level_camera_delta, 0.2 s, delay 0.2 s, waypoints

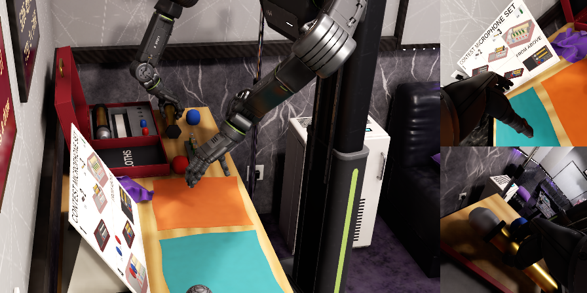R -147 876 1864, 0 100 0, 97 0 24, 30, tips 14 18 104, 18 62 105, 3 61 105, -11 60 102, -23 58 92. L -6 734 1221, 0 100 0, 92 0 39, 81, tips 13 10 103, 18 -89 104, 3 -90 105, -11 -90 102, -24 -88 86. Base. Camera 911, 1 47 88, 100 -3 0

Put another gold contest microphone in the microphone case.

R495455500499502499486t501530489i499482495m500491497r501494498l500500500 L501500499 B501500500
